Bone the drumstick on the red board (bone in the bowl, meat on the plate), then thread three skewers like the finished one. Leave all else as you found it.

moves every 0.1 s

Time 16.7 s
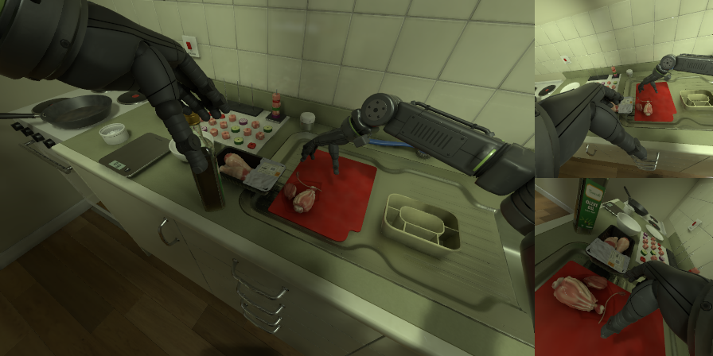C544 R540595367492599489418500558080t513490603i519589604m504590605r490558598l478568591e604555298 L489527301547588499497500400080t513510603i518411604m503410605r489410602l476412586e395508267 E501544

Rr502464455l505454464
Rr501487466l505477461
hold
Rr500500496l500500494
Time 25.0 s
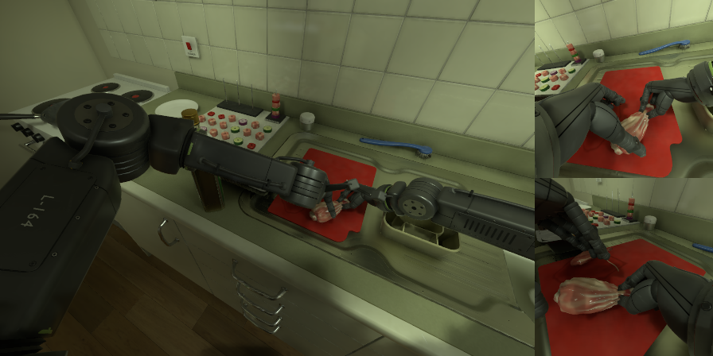C544 R555618348444583496494501600000t512536602i521541605m505542602r492536547l482535543e625562269 L543603343547588499498500400077t513506604i518418606m503414605r490415602l476414587e451540314 E501544

Rt502513495i496489495m499498499 L512527503500490500500t500495500i500499499m500505500r500505500
Rt503512495i495491496 L510528503500490500500t500495500i500499499m500505500r500505500l500504502e522522501
Rt503512496m500499499 L506524501501493500500t500495500i500498499m500505500r500505500l500504502e517517500
Rt503511496i496491496m500499500 L501517500t500495500i500497498m500505500r500505500
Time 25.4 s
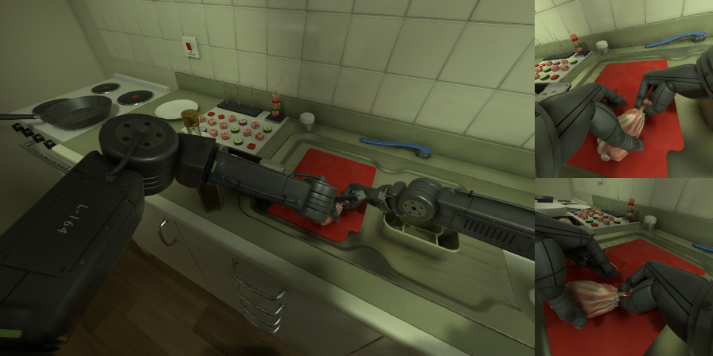C544 R554618348444582496494501600000t511535603i522540605m505542602r492536547l482535543e625562269 L547613344547588504509500400066t513500605i517421607m503421605r490421602l476417589e458547315 E501544

Rt503510497i496492497 L499509499t500495500i500492498m500505500r500505500l500502501
Rm500499500 Lt500495500m500505500r500505500l500503501
L499500499t500495500m500505500r500505500l500504501
Lt500495500m500505500r500505500l500503501
